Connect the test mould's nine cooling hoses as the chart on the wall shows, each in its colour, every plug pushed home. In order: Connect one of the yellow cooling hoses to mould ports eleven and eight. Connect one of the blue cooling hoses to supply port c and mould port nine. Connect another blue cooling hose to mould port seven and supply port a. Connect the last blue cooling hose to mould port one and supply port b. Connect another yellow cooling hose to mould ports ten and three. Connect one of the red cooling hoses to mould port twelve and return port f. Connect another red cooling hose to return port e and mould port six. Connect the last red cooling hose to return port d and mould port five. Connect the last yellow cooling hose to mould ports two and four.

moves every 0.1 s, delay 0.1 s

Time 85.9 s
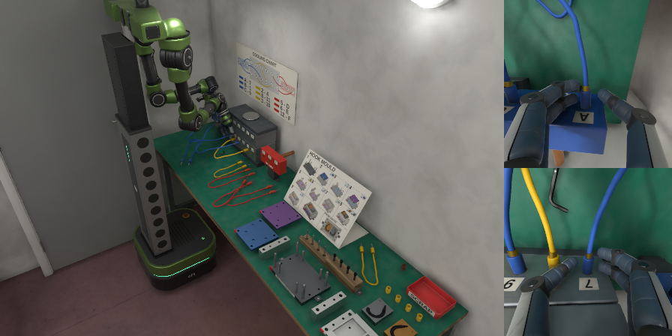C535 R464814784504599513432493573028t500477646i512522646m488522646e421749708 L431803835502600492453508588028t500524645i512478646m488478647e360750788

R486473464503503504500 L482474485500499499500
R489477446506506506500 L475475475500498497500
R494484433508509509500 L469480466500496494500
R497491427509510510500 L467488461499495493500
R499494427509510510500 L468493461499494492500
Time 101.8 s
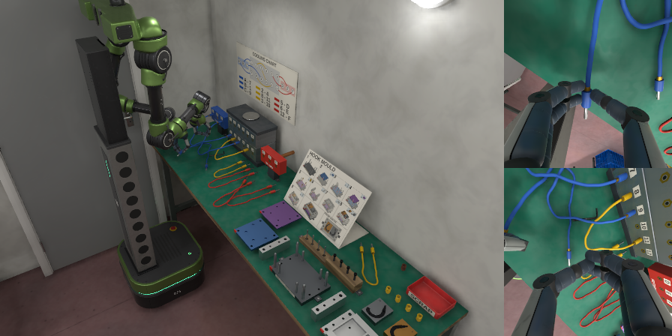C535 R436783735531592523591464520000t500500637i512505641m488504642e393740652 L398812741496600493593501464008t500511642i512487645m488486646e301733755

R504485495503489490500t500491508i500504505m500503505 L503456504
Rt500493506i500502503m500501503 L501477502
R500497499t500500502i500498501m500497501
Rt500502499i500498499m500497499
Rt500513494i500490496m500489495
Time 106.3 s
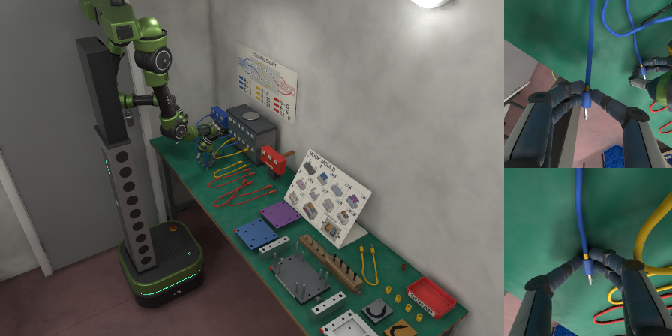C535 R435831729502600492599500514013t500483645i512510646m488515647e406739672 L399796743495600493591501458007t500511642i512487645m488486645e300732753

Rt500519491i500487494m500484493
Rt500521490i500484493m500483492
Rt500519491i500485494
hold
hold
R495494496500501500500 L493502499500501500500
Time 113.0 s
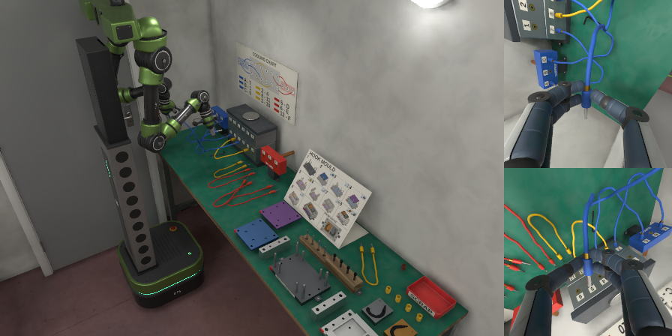C535 R449772722510587548466458584008t500486644i512510646m488512646e385738644 L396771761543581539433558453007t500511642i512487645m488486646e300732759

R511500501502486498500 L513500509511528502500
L516500511513534504500
L518501513513539506500
L520501514512541508500
L521501515510541509500
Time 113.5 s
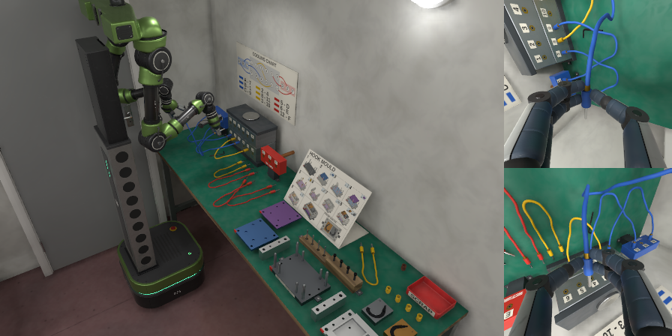C535 R453772722503586551452457576008t500486643i512510646m488512646e385739647 L402771764555578531420559492007t500511642i512487645m488486646e301733758

L521500515508540511500
L521500515506538512500
L521500515505537513500
L522500515503537511500
L522500515501538509500
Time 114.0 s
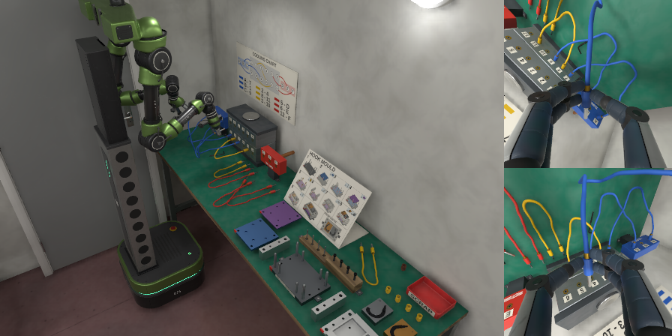C535 R453772722503586551452457576008t500486643i512510646m488512646e385739647 L410772770554584510421546539007t500511642i512487645m488486646e309736752

L520500515500538505500
L518500515499536501500
L514501512499531499500
L511500509499524498500
L506500506500515499500
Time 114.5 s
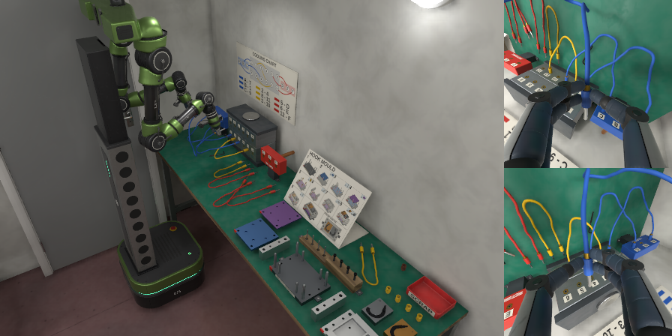C535 R453772722503586551452457577008t500486643i512510646m488512646e385739647 L418772775548586485444543571007t500511642i512487645m488485646e320739749

hold
hold
hold
hold
hold
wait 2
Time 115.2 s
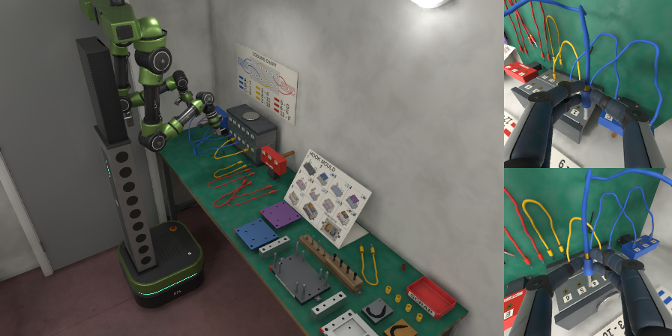C535 R453772722503586551452457577008t500486643i512510646m488512646e385739647 L419772776547586481452543576007t500511642i512487645m488485646e322739748

R498499499 L499500498
hold
hold
hold
hold
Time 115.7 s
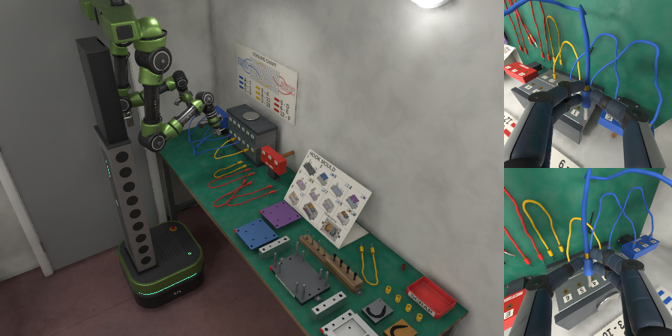C535 R453772722503586551452457577008t500486643i512510646m488512646e385739647 L419772775547586481452543576007t500511642i512487645m488485646e322739748

hold
R499503510498499501500 L501504507500501501500
R498507521496499501500 L503510516500502504500
R498513538492498502500 L506518528500504507500
R497517551490498503500 L508525538500505510500
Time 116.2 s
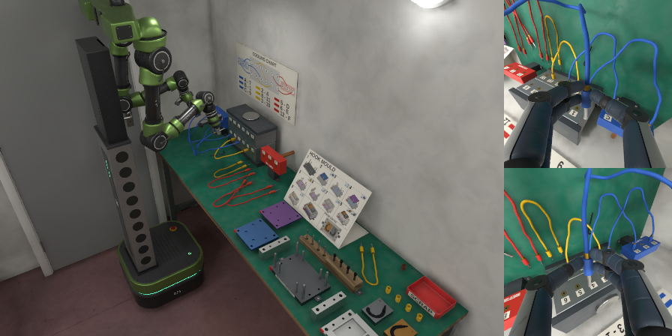C535 R452773725503587549452458577008t500486643i512510646m488512646e387739648 L419774778545587480452542577007t500511642i512487645m488485646e323739748

R497520561488497503500 L510530546500505511500
R496522566487497503500 L511533550500505512500
R496522567486496503500 L511534552500505513500
R495522568486496504500 L511534552501506514500
R495522568486496504500 L511534552501506514500
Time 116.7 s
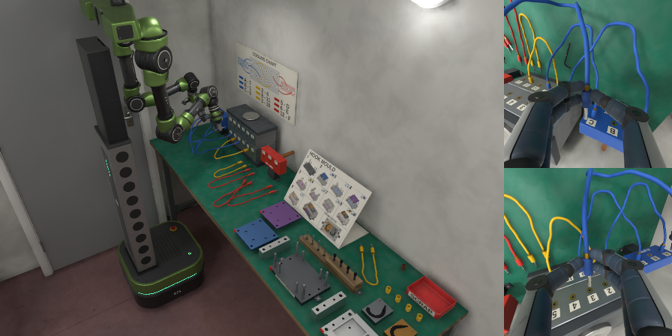C535 R451782748498594534450470581008t500486643i512510646m488512646e401740667 L423786795530593477451536580007t500511642i512487645m488485646e338741753

R495522567486497503500 L511535551501506513500
R498521564487497503500 L510537544501505512500
R501518558489497502500 L509537535501505511500
R507512545492498502500 L510528525501503508500
R511506530 L512517516501502505500
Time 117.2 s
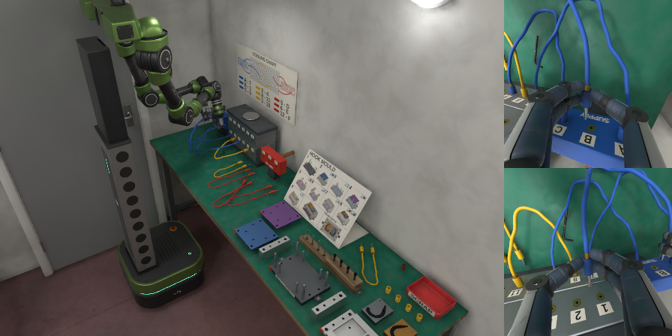C535 R451790772492598516448482583008t500486643i512510646m488512646e412732695 L427800813512596475452527583007t500511642i512487645m488485646e355739764

R510501515 L510506509
R507499506
hold
L501499499
hold
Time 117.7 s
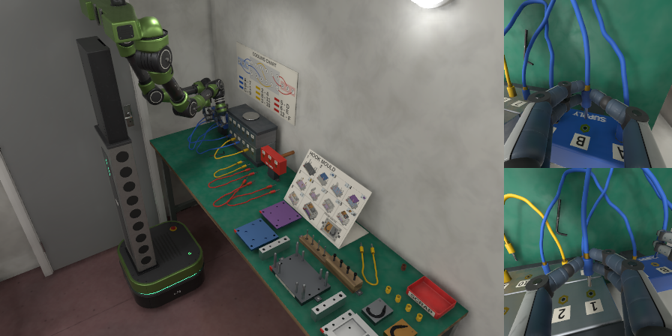C535 R454791778492599513448484584008t500486643i512510646m488512646e416727705 L430803816509597476452525584007t500511642i512487645m488485646e361737768

hold
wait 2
R500499498
hold
L500499498
hold
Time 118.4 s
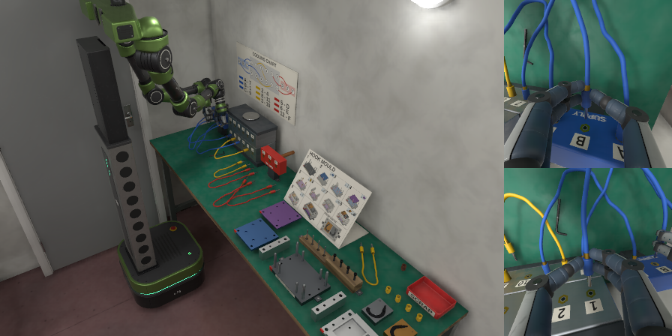C535 R454791778492599514448484584008t500486643i512510646m488512646e416727706 L430803816509597476452525584007t500511642i512487645m488485646e361737768

hold
R503499500500499501500 L503498501500501500500
R506499502499499502500 L505497503
R509498503499499503500 L508496505500502501500
R510498504498499503500 L509497505
R510499504 L509497505
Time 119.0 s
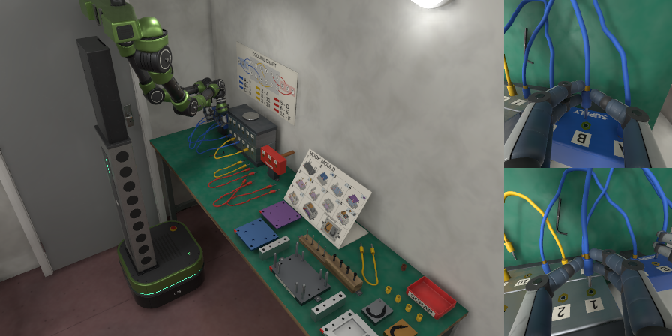C535 R455791779490599513447484583008t500486643i512510646m488512646e417725707 L431803817509597476453525584007t500511642i512487645m488485646e362736769

R508499504 L508498504
R507499504 L507498504
R506499503 L506499503
L505499502
hold
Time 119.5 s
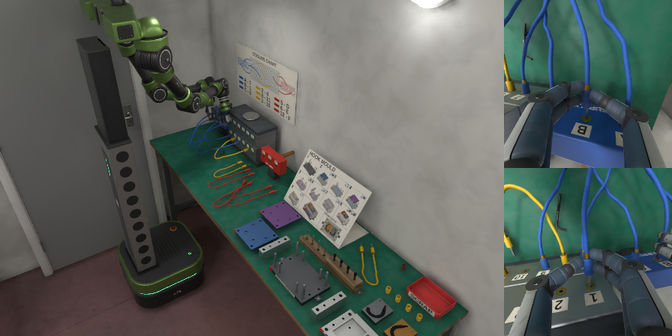C535 R459791781488599511447484583008t500486643i512510646m488513646e420722711 L435802819508597476453525585007t500511642i512487645m488486646e366735771

R501499499 Lt500485493i500514495m500516494
Lt500487495i500511496m500514495
Li500512495
hold
R500499499t500521490i500482491m500481491 Lt500484492i500515493m500517493
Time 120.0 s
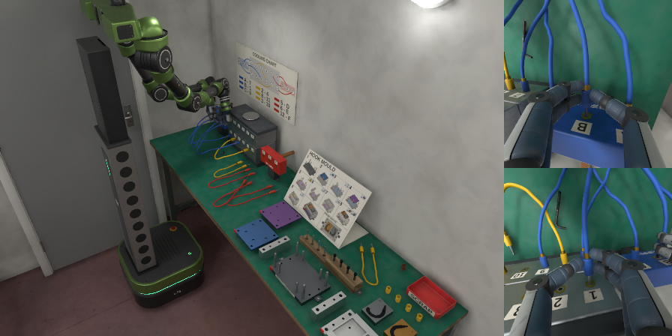C535 R459791781488599511447484583008t500486643i512510646m488513646e421722711 L436802820508597476453525585008t500511643i512487646m488485646e367734771

R503499501t500528483i500475486m500474486 L502499501t500482491i500517493m500519492
R507499503t500529483i500474486m500473486 L506499503499501500500t500481490i500517492
R510499505501499500500t500529483 L510499505
R512499507i500474485 L513499507t500480489i500519491m500521490
R514498508501500499500 L515498508500500500500t500477487i500521490m500523489
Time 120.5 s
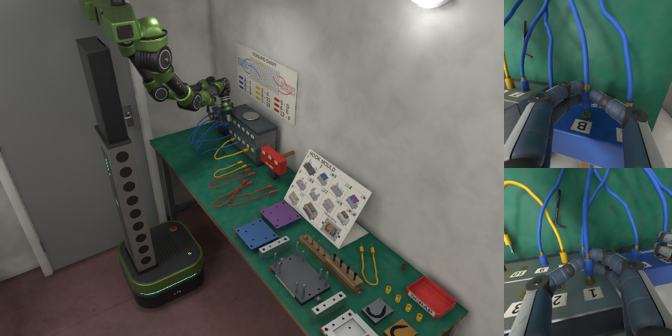C535 R460791782488599511447484583007t500488642i512510646m488513647e422721713 L436803820507597475454525585007t500510642i512487646m488485646e368734772

R516498509 L516499509t500474485i500524488m500526487
R516498509 L515499508t500473483i500525487m500527486
R515497509 L515498509
R515497509 L515498508t500475484
R515497509
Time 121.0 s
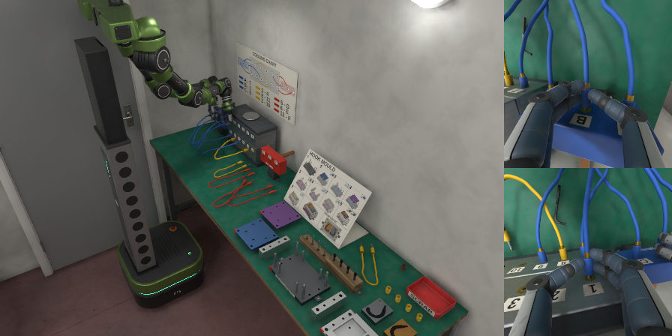C535 R462791783488599510446484583007t500488642i512510646m488513647e424717716 L438803822506596474454525585005t500508641i512487646m488485646e373731775

L511500505t500478487i500522488m500526487
R511497507
hold
hold
hold
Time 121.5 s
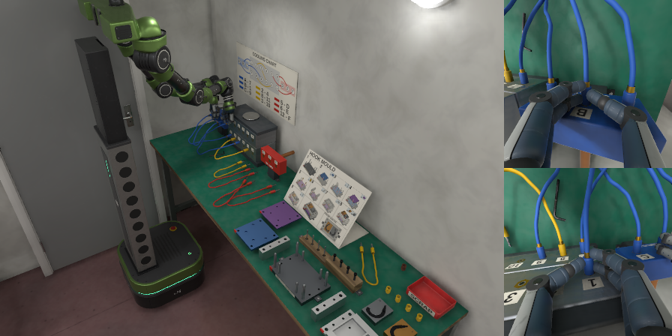C535 R464791784488599511446484583007t500488642i512510646m488513647e425716717 L441802823506596474454525585002t500507640i512489645m488486646e374730776

R505497502 L504500501
R502498501 L502500500
R499498499 L499499498
R497499497 L497499497
L497499496
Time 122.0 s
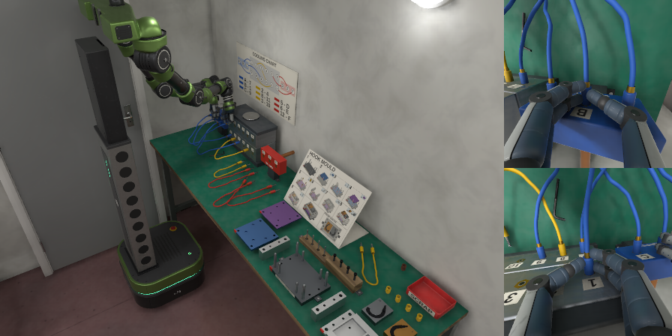C535 R464791784489599512446484583007t500488642i512510646m488513647e425717716 L440802823507597475454525585002t500507640i512489645m488486646e374731776

Lt500477486i500523488
Lt500479488i500520490m500524488
Lt500482490i500517492m500521490
Lt500485493i500514494m500518492
L497500497t500488495i500511495m500515493
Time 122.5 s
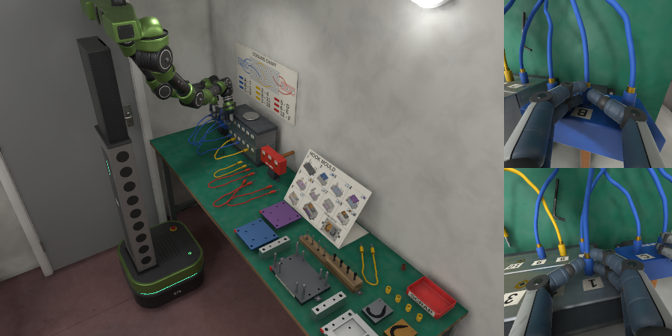C535 R464792784489599512447484583007t500488642i512510646m488513647e424718715 L440802823507597475454525585001t500507641i512490644m488487646e372732775

L499499498t500492497i500508497m500512495
Lt500495499i500505498m500509497
Lt500499501i500502500m500505499
Lt500502502i500499501m500502500
Rm500472485
Rt500522489i500480489m500478489 Lt500504501i500497500m500501499
Rt500506498i500495496m500493496 Lt500509502i500492501m500496500
R497499497t500492502i500509499m500506499 Lt500513502i500489501m500492500
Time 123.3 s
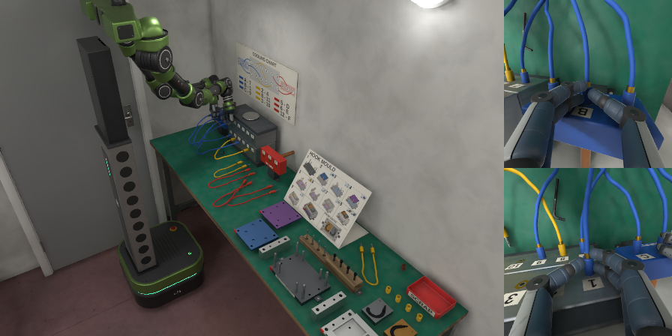C535 R464791784489599512447484583007t500488642i512511646m488513647e424718715 L440801823507597475454525585003t500509643i512490645m488487646e372732775

Rt500489503i500511500m500508499 Lt500512502i500490502m500491501
Rt500488503i500512501m500509500 Lt500507501i500494501
Rt500493502i500506501m500506501 Lm500497500
Rt500498501m500502501
Li500499500
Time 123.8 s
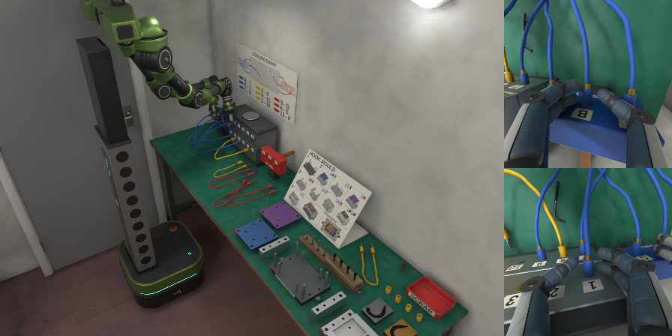C535 R463791784489599512447484583029t500476645i512522646m488522646e423718715 L440802822507597475454525585027t500523645i512479647m488478647e372732775

Rt500501500m500499500
hold
hold
R499498498 L499498499
R496491496 L496496497
R491483492 L493492495
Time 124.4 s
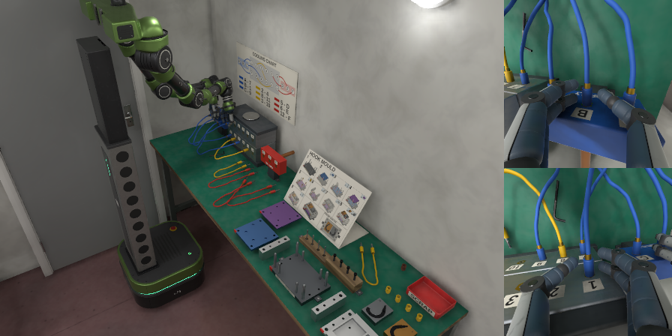C535 R464791784489599512447484583029t500477646i512523646m488522647e423718715 L440802823507597475454525585028t500523645i512478647m488478646e372732775

R485477482501500500500 L490486493
R480475468502500500500 L487480491
R479481452504499499500 L482479488501499500500
R479489439507498499500 L477480485502499499500
R480496430508498499500 L470485482503499499500
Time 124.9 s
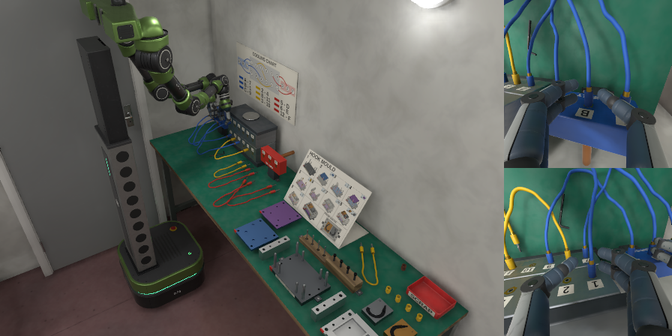C535 R459784777489598513446483583029t500477646i512523646m488522647e418726705 L437797821507597475454525585028t500523645i512478647m488478646e368734772

R480500427508498499500 L466490479503498499500
R481501426506499499500 L463494478504498499500
R481502427504501499500 L461497477504497499500
R481502428502502500500 L460498478504498498500
R481502428501503501500 L460499478505498498500
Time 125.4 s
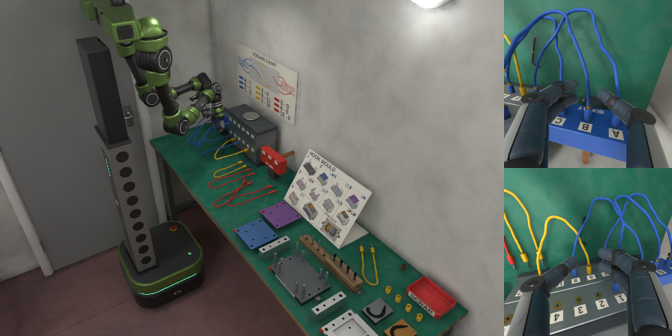C535 R452784751490597523445476580029t500477646i512523646m488522647e407739677 L424793814509597480452522585028t500523645i512478647m488478646e355739763

R481502428 L460499478505498498500
R481503428500503502500 L460499478505497498500
R482511432501502501500 L462498478504497498500
R483523438502502501500 L463498479504497499500
R487537452503501500500 L467499482503498499500
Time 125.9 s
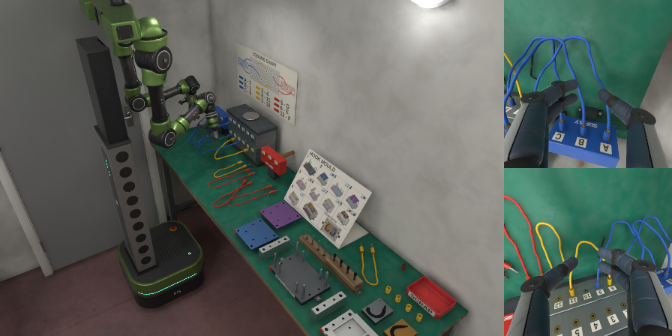C535 R446785727490597524448474581029t500477646i512523646m488522647e394740654 L411793806513598486450519585028t500523645i512478647m488478646e338741753

R490548467504501500500 L472499484503498499500
R494547481 L478500488
R496540489502501499500 L484500491502499499500
R498526494 L489500494
R499514497501501499500 L494499497501500500500
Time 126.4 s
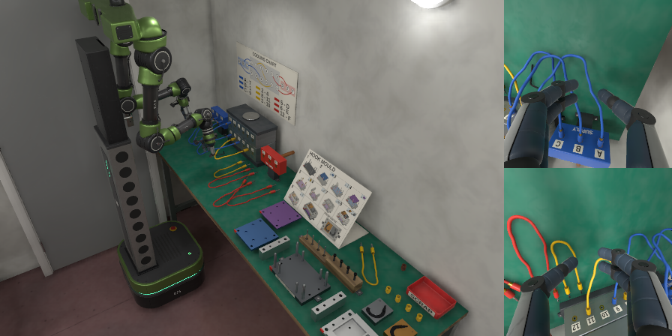C535 R441801711490595528449470581029t500477646i512523646m488522647e384738643 L399793800515598490448516584028t500523645i512478647m488478646e327740746

L497499498
hold
hold
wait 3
L500500501
hold
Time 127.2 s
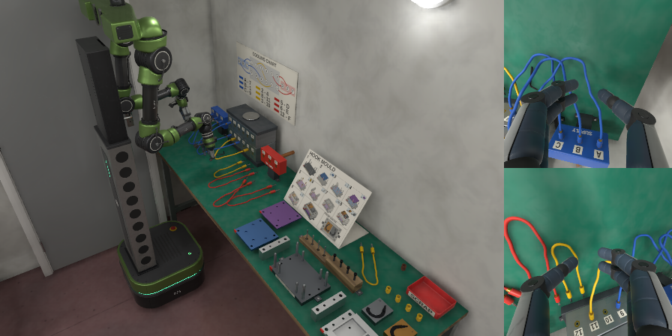C535 R441804711491595529449470581029t500477646i512523646m488522647e383738642 L398793799515599491448515584028t500523645i512478647m488478646e325739745

hold
hold
hold
B502498501
B506491505
B513480511
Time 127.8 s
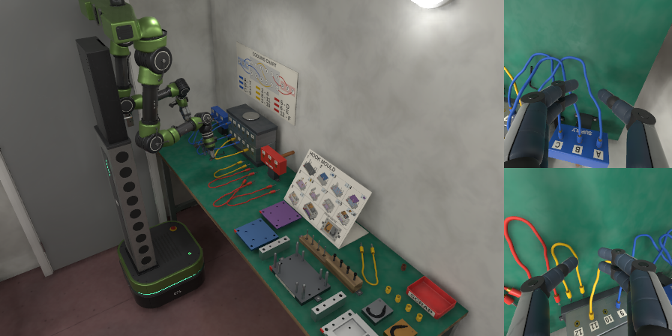C535 R442804711491595529449470581029t500477646i512523646m488522647e383738642 L398793799515599491448515584028t500523645i512478647m488478646e326739745

B521468518
B528458523
B533450528
B536446530
B536446531
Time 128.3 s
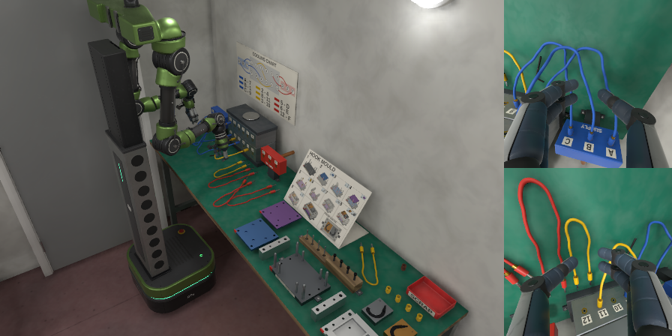C535 R462804708489595529443470577029t500477646i512523646m488522647e405738636 L412793793515599492441515580028t500523645i512478647m488478646e341739736

B534449529
B531454527
B526461522
B519471516
B511483509
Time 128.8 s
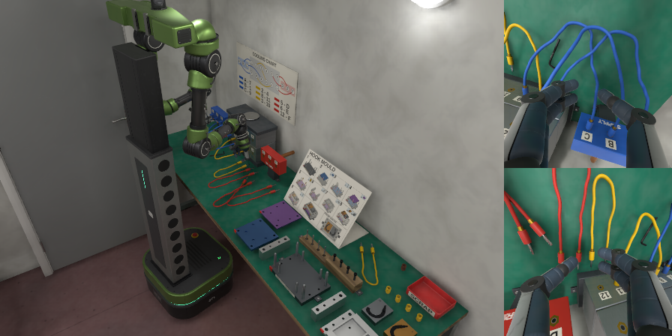C535 R487804707486595527436470571029t500477646i512523646m488522647e439738630 L430793787516599494434515574028t500523645i512478647m488478646e365739723

hold
L495500500
hold
hold
hold
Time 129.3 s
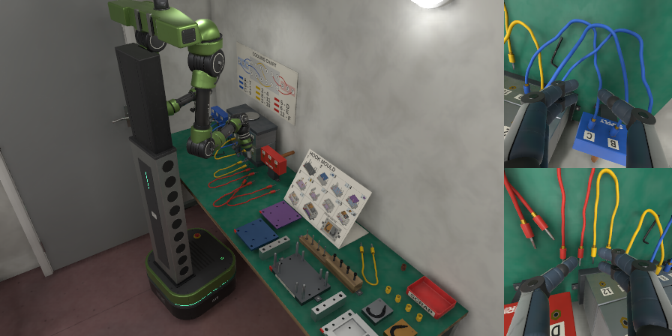C535 R488804707486595527435470570029t500477646i512523646m488522647e444738629 L430793787516598494433515573028t500523645i512478647m488478646e369739720

hold
hold
hold
hold
hold
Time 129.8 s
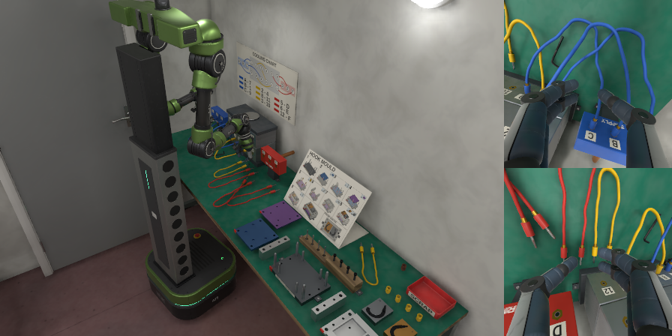C535 R490804707485595527436470570029t500477646i512523646m488522647e444738630 L431793787516599494433515573028t500523645i512478647m488478646e369739721

R498505506498502498500 L503499490501502501500
R497512513495504496500 L509498479503504502500
R497522524490507493500 L517497463505507503500
R495529532487510490500 L523496452507509504500
R495532536485511488500 L525495445507510505500
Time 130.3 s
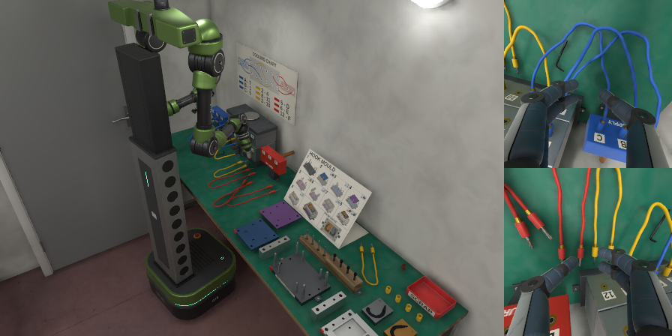C535 R489808711491597522438477575029t500477646i512523646m488522647e447739633 L434792781513599497436511576028t500523645i512478647m488478646e367739721

R494531536486511488500 L525495445507510505500
R495526530488509490500 L520496453506509504500
R495519523491507493500 L515497464504507503500
R497512513 L509498477
L505498487
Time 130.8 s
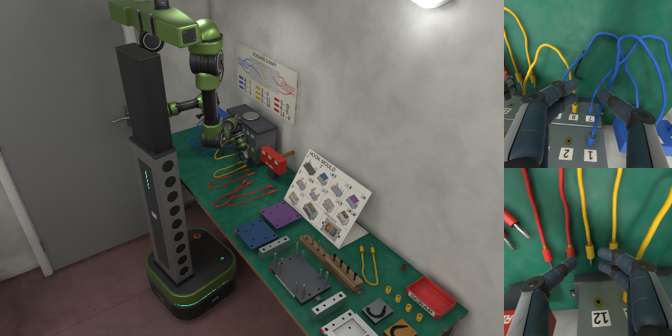C535 R487819723506600506446498584029t500477646i512523646m488522647e456741652 L442791763507600504445501584028t500523645i512478647m488478646e363739727

L502499494500501500500
hold
hold
hold
R500509500500498500500
R501518499500497499500
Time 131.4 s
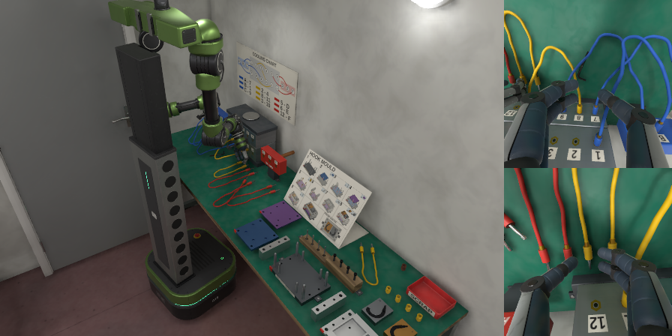C535 R487820724507600504447500585029t500477646i512523646m488522647e457740655 L443791761507600504446500584028t500523645i512478647m488478646e364739728

R501526499
R500528499500497499500t500503500i500496500m500497500
R500524499t500506498i500496499m500496499
R500519499500499500500t500503500i500497500m500497500
R500512499t500506498i500496499m500495499
